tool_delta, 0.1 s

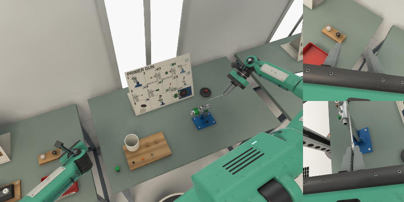R 409 964 683, -59 68 -43, -35 27 90, 4. L -393 922 347, -57 64 52, 67 0 74, 53. Base. Camera 1180, -1 84 55, 100 1 0

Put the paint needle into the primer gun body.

R481493505500500500497 L500500500500500500500 B500500500
